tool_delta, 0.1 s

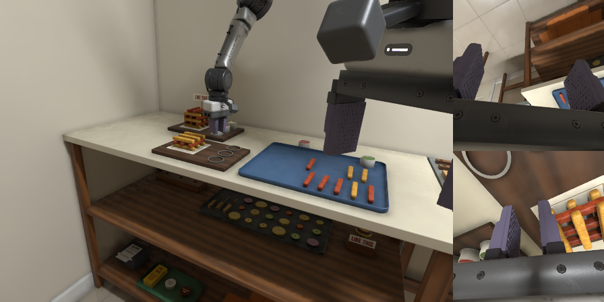R -24 258 918, 0 100 0, -74 0 -67, 24. L 143 80 208, 0 100 0, -44 0 90, 94. Base. Camera 346, 1 35 94, 100 -4 0

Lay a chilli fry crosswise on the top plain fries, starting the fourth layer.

R543478505501501519500 L500500500 B500500500
